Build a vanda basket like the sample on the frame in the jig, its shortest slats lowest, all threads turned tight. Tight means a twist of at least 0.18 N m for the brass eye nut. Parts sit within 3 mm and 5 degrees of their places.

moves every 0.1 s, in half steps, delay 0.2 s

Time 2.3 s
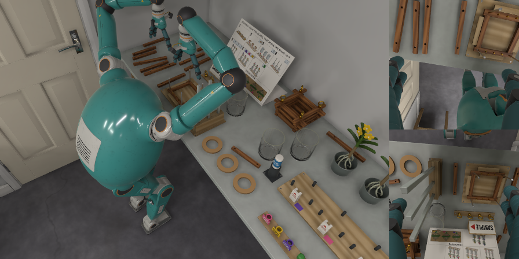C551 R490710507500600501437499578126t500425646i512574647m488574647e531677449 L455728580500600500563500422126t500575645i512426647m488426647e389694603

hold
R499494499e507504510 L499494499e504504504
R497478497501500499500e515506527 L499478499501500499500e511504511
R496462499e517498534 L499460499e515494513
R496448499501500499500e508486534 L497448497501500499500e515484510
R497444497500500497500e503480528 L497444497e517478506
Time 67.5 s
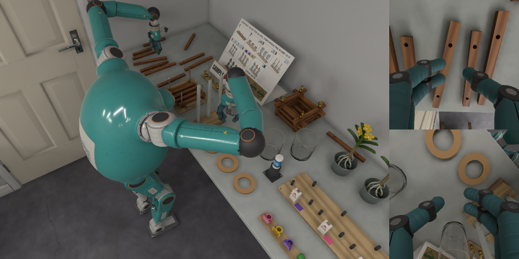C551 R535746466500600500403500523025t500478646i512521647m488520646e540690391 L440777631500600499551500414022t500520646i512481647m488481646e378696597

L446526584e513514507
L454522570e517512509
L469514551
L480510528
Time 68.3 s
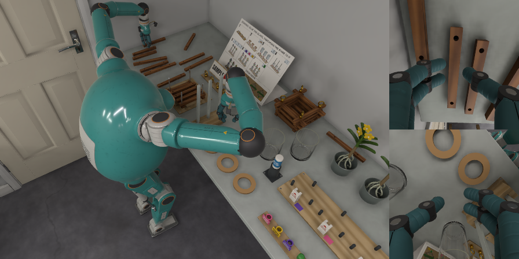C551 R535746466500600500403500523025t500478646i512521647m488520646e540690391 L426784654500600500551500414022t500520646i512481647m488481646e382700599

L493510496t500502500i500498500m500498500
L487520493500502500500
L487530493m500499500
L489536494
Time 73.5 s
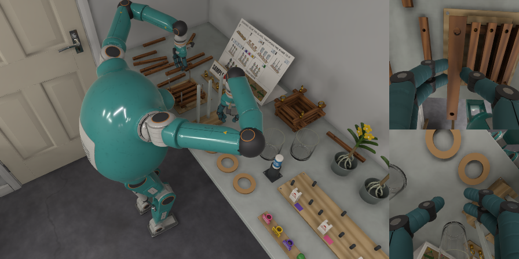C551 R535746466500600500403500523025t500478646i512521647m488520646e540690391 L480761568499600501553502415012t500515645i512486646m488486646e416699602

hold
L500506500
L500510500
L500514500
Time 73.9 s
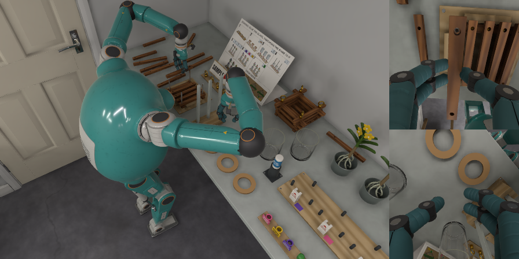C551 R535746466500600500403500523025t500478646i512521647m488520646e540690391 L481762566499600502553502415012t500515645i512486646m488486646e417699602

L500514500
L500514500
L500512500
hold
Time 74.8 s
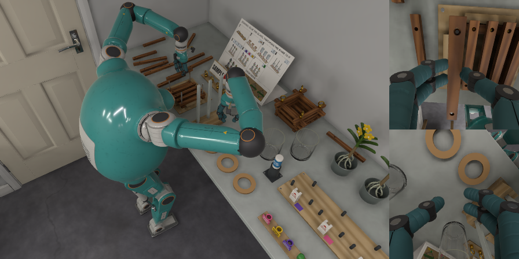C551 R535746466500600500403500523025t500478646i512521647m488520646e540690391 L481767566499600502553502415012t500515645i512486646m488486646e417701602

L500536500
L499550501
L500556500
L500556500
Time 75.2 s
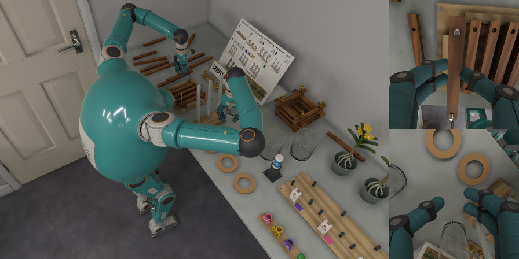C551 R535746466500600500403500523025t500478646i512521647m488520646e540690391 L481772566499600502553502415012t500515645i512486646m488486646e418705603

L500550500
L500540500e507514499
L500526500
L500516500
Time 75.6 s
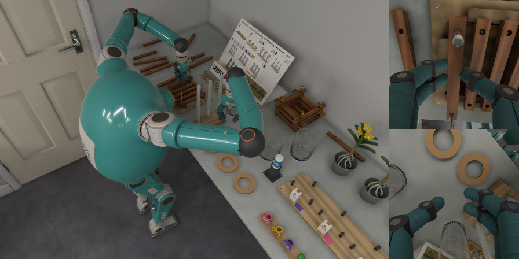C551 R535746466500600500403500523025t500478646i512521647m488520646e540690391 L481785566499600501553502415012t500515645i512486646m488486646e419710603

hold
L499506499501500501500t500476488i500521490
hold
hold
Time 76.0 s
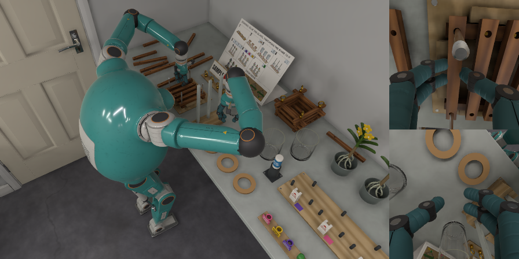C551 R535746466500600500403500523025t500478646i512521647m488520646e540690391 L481786567499600501553502415011t500515644i512486646m488486646e419710603

Lt500488495i500511496m500511496
Lt500500499i500501500m500501500
Lt500502500i500499500m500499500
Lt500503500i500497500m500497500
hold
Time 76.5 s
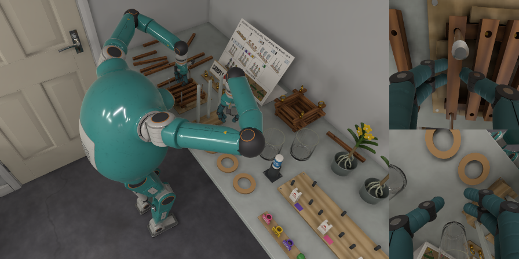C551 R535746466500600500403500523025t500478646i512521647m488520646e540690391 L481786567499600502553502415013t500515644i512485647m488485646e419710603

Lt500503501
Lt500504501
Lt500505501
L499504499
L499500501t500506502
hold
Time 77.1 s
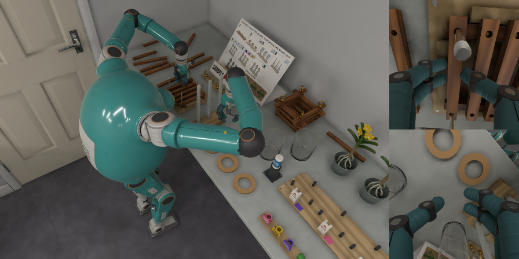C551 R535746466500600500403500523025t500478646i512521647m488520646e540690391 L481786567499600502553502415016t500516643i512483646m488483646e419710603

L499500499t500505502
L500494497
L500482497499502499500
L500460497497502497500t500504501
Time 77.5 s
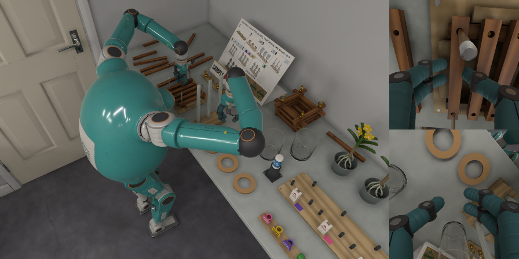C551 R535746466500600500403500523025t500478646i512521647m488520646e540690391 L480786567499600502553502415019t500519645i512483646m488483646e419710603

L501432499
L500410500497500500500t500499500i500498500m500499500
L499396504m500498500
L490402518
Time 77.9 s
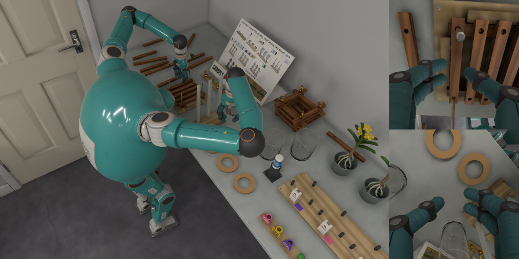C551 R535746466500600500403500523025t500478646i512521647m488520646e540690391 L481772567500600500553500415022t500522646i512482646m488482646e416704603

L474426539
L459460563
L444496586e415480494
L439522594
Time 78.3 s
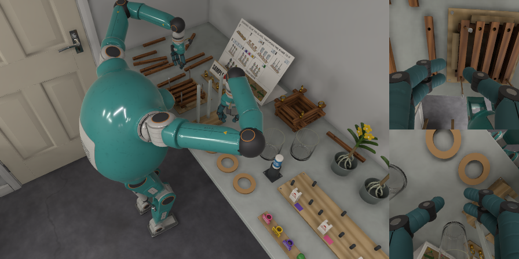C551 R535746466500600500403500523025t500478646i512521647m488520646e540690391 L475756575500600500553500415022t500520645i512481646m488481646e406696602

L437534593501502501500
L437540593
L439540594500502500500
L439540594
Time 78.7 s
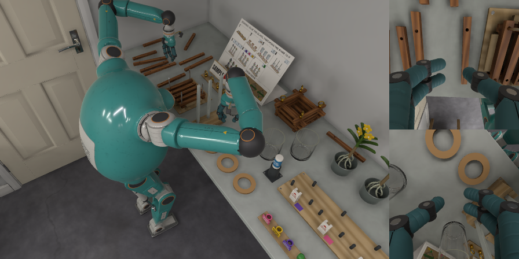C551 R535746466500600500403500523025t500478646i512521647m488520646e540690391 L462763595500600500552500415022t500520645i512481646m488481646e389695600

L437540593
L439540591501502501500
L439540591
L439540591
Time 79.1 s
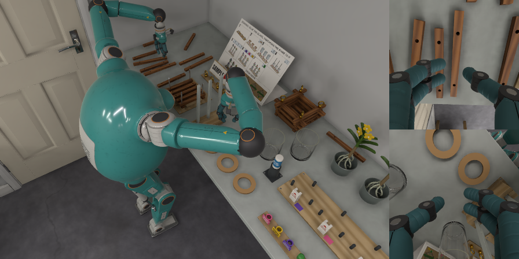C551 R535746466500600500403500523025t500478646i512521647m488520646e540690391 L449771616500600499551499414022t500520645i512481646m488481646e380695597

L439540591
L441536586501502499500
L449532576
L460526559
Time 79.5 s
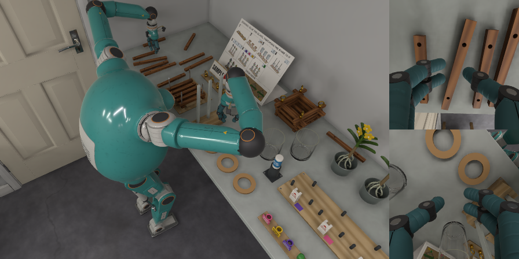C551 R535746466500600500403500523025t500478646i512521647m488520646e540690391 L437780635500600499550499414022t500520645i512481646m488481646e378697597

L474518537501500501500
L486508520
L496502507
hold
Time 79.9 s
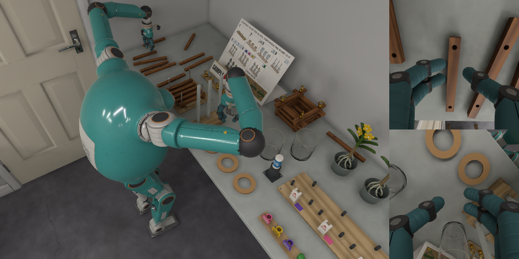C551 R535746466500600500403500523025t500478646i512521647m488520646e540690391 L430784645500600500550500413022t500520645i512481646m488481646e379699598

hold
L494510494500502500500t500502500i500498500m500498500
L487520490500504500500
L487530490
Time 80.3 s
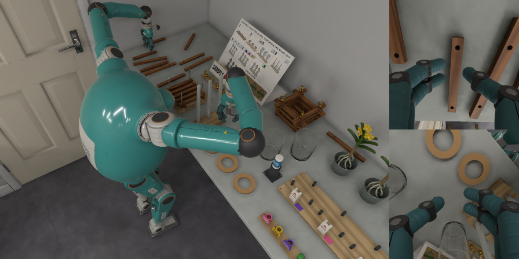C551 R535746466500600500403500523025t500478646i512521647m488520646e540690391 L430784644500600500550500413023t500521645i512480647m488480646e379699598

L492536491
L496532496500502500500
L499520499
L500510500
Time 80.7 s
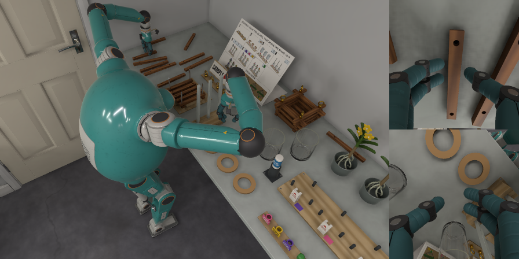C551 R535746466500600500403500523025t500478646i512521647m488520646e540690391 L428791643500600500548500412026t500522645i512479647m488479646e378700598

hold
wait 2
Lt500496500i500505500m500505500
hold
Lt500496500
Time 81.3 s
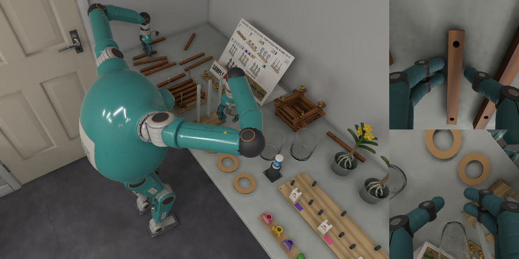C551 R535746466500600500403500523025t500478646i512521647m488520646e540690391 L428792643500600500548500412025t500522645i512479646m488480646e378701598

Lt500495500i500505500m500505500
Li500505500m500505500
L499502501t500495500i500505500m500505500
Lt500495499i500503499m500503499
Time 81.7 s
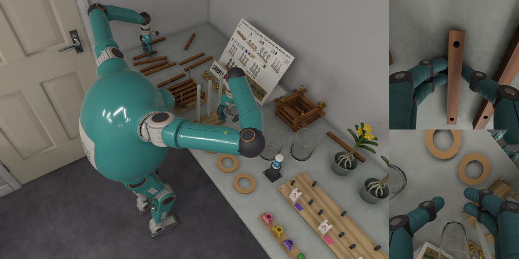C551 R535746466500600500403500523025t500478646i512521647m488520646e540690391 L428792643500600500548500412016t500518646i512485647m488485647e378701598

Lt500485493i500510495m500510495
Lt500476487i500518491m500518491
Lt500473486i500520491m500520491
Li500520491m500520491
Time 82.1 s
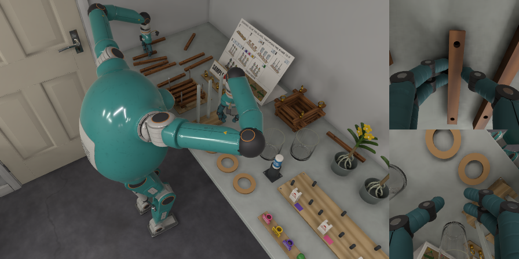C551 R535746466500600500403500523025t500478646i512521647m488520646e540690391 L428792643500600500548500412012t500516645i512486646m488486646e378701598

Lt500475487
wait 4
L500494500
L500482500
L501458501
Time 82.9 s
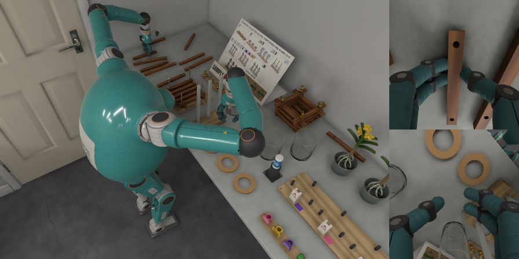C551 R535746466500600500403500523025t500478646i512521647m488520646e540690391 L428792643500600500548500412012t500515645i512486646m488486646e378700598

L500430500
L507416493500502500500
L519414482500508500500
L538428462499520501500
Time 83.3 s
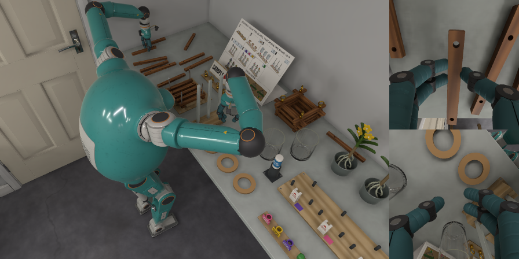C551 R535746466500600500403500523025t500478646i512521647m488520646e540690391 L428779642500600500547500412012t500515645i512486646m488486646e375696596

L561448437499532501500
L577466421500540500500
L583478416500542500500e524502510
L583486413497544500500e537502514
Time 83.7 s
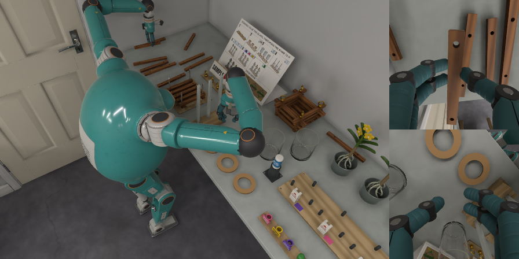C551 R535746466500600500403500523025t500478646i512521647m488520646e540690391 L440766630500600501527501404012t500515645i512486646m488486646e376693595

L583488413497544500500
L584488414500544500500
L583490413500544500500
L584488412497544500500
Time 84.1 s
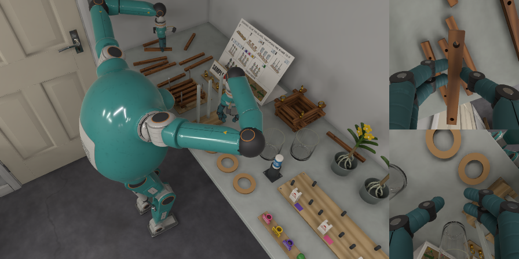C551 R535746466500600500403500523025t500478646i512521647m488520646e540690391 L458763611500600501494501400012t500515645i512486646m488486646e385695599

L585488413497542500500
L584488414500542500500
L583488413500544500500
L581490411497544500500e598508499
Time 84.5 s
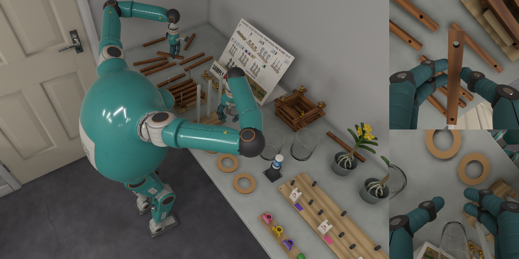C551 R535746466500600500403500523025t500478646i512521647m488520646e540690391 L476761592500600501463501407012t500515645i512486646m488486646e402699603

L583488413499544499500e602504492
L583488413499544499500e605506484
L583490413500544500500e608508475
L577490419500540500500
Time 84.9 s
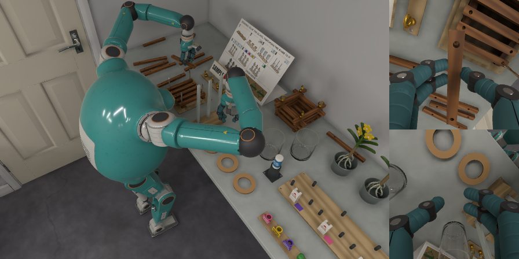C551 R535746466500600500403500523025t500478646i512521647m488520646e540690391 L493759573500600500434500425012t500515645i512486646m488486646e424701601

L566500427500536500500
L548506447499526499500
L530510468499516499500
L514512486499508499500
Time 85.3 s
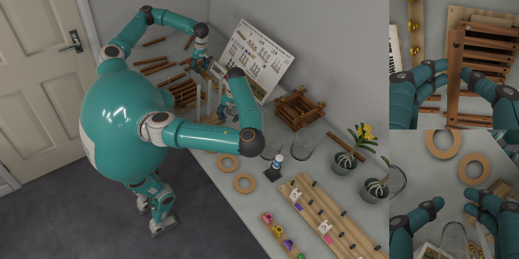C551 R535746466500600500403500523025t500478646i512521647m488520646e540690391 L507758557500600500417500445012t500515645i512486646m488486646e443702594

hold
hold
hold
L493502499
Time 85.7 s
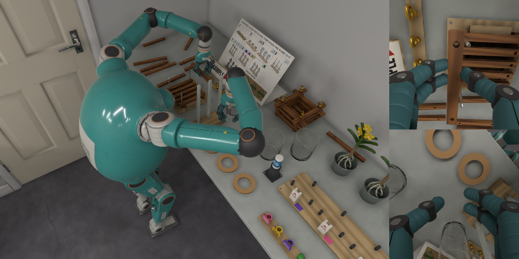C551 R535746466500600500403500523025t500478646i512521647m488520646e540690391 L509759555500600500415500448012t500515645i512486646m488486646e445703593

L489504497
L483506497
L479508496
L482508496501500501500
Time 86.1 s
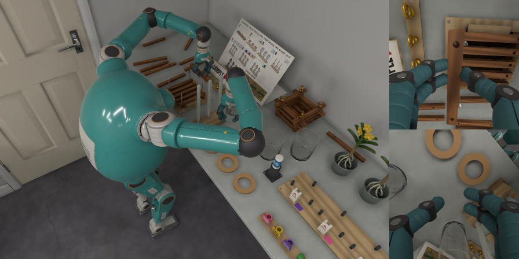C551 R535746466500600500403500523025t500478646i512521647m488520646e540690391 L507760555500600500415500448012t500515645i512486646m488486646e443704594

L489508497
L493508499
L497506500
L500506500
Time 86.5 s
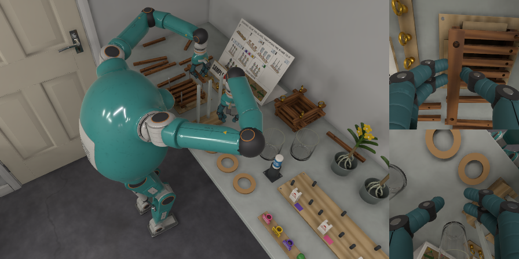C551 R535746466500600500403500523025t500478646i512521647m488520646e540690391 L504762554500600500415500448012t500515645i512486646m488486646e442704595

L500510500
L500514500
L500514500
L500512500
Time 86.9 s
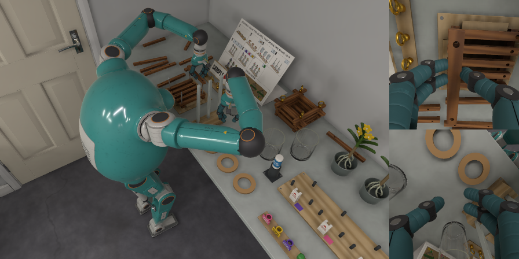C551 R535746466500600500403500523025t500478646i512521647m488520646e540690391 L504764554500600500415500448012t500515645i512486646m488486646e442705595

L500512500
hold
hold
hold
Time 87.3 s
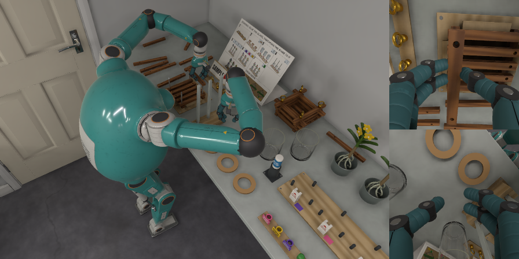C551 R535746466500600500403500523025t500478646i512521647m488520646e540690391 L504766554500600500415500448012t500515645i512486646m488486646e442707595

L500510500
L500524500
L500544500
L500556500
L500556500
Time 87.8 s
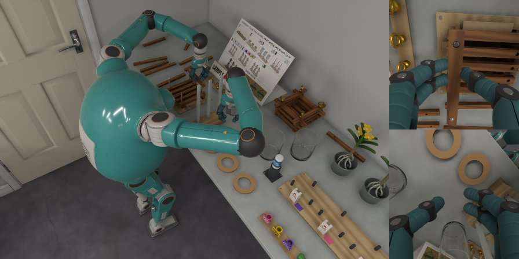C551 R535746466500600500403500523025t500478646i512521647m488520646e540690391 L504770554500600500415500448012t500515645i512486646m488486646e442709595

L500548500
L500536500
L500522500
hold
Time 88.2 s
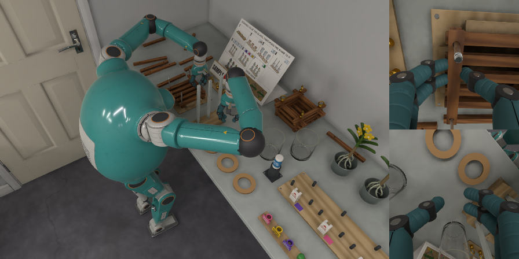C551 R535746466500600500403500523025t500478646i512521647m488520646e540690391 L504781554499600500415500448012t500515645i512486646m488486646e443715595

L500502500
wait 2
Lt500487495i500511496m500511496
Lt500501500i500501500m500501500
Lt500501500i500499500m500499500
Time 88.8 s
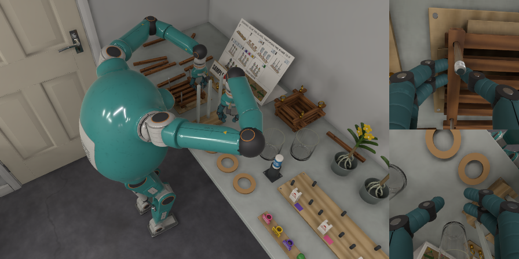C551 R535746466500600500403500523025t500478646i512521647m488520646e540690391 L504783554500600500415500448012t500515645i512486646m488486646e443716595

Lt500502500i500497500m500497500
Lt500502500i500496500m500496500
Lt500503500i500496500
hold
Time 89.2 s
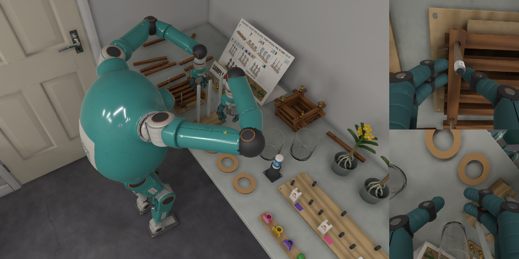C551 R535746466500600500403500523025t500478646i512521647m488520646e540690391 L504783554500600500415500448017t500518645i512484646m488484646e443716595

hold
hold
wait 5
L500494500
L500482500e500482500
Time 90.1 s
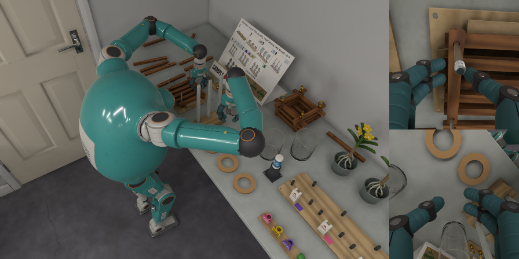C551 R535746466500600500403500523025t500478646i512521647m488520646e540690391 L504783554500600500415500448023t500521645i512481646m488482647e443716595

L500458500i500499500m500498500
L500432500
L499416501500498500500i500499500m500498500
L499410504500494500500t500501500i500499500
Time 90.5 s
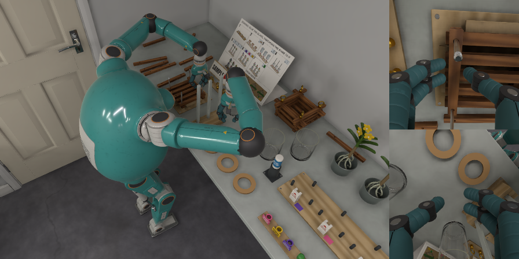C551 R535746466500600500403500523025t500478646i512521647m488520646e540690391 L504774554500600500415500448024t500521645i512480646m488480647e442710595

L493424510500486500500
L487446518500476500500
L480472528500466500500
L476490538500454500500
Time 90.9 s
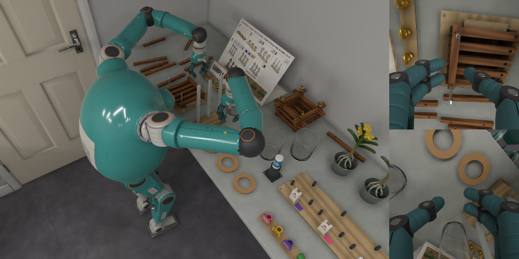C551 R535746466500600500403500523025t500478646i512521647m488520646e540690391 L502758556500600500421501439025t500522645i512479646m488479647e439702596

L470502544500444500500
L466506551500436500500
L463508553500432500500e448490515
L461510555501430501500
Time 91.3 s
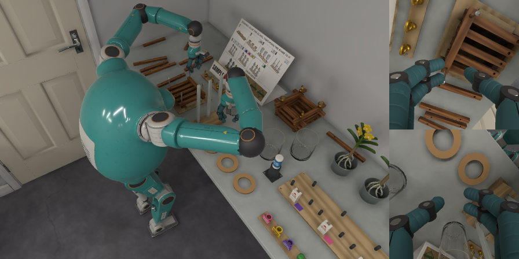C551 R535746466500600500403500523025t500478646i512521647m488520646e540690391 L496758566500600500451500413025t500522645i512479646m488479647e430701599

L463510556500430500500
L463508556500430500500
L460510556500430500500
L460510556500428500500
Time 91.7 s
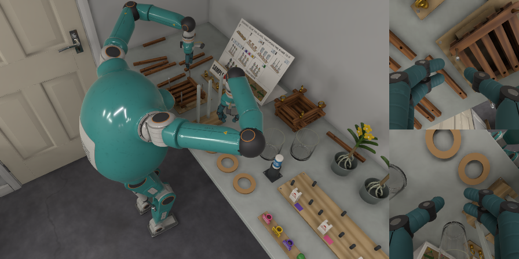C551 R535746466500600500403500523025t500478646i512521647m488520646e540690391 L488760578500600500502500400025t500522645i512479646m488479647e418700602

L461510555500428500500
L461510555501430501500
L463510556501430501500e456492498
L463510556501430499500e456488495
